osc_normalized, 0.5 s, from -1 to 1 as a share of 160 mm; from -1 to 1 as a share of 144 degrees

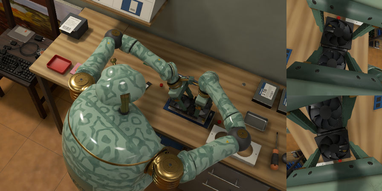R 535 -72 77, 1 0 -100, 95 32 1, 91. L 514 -7 66, 19 -56 -81, -95 -32 0, 72. Base. Camera -265 -467 1419, 40 39 -83, 73 -69 2

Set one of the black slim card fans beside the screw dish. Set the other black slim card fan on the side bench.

[0.265, -0.254, 0.141, 0.000, 0.000, 0.000, -0.45, -0.005, 0.020, 0.123, 0.029, 0.009, 0.001, -0.92, 0.000, 0.000, 0.000]
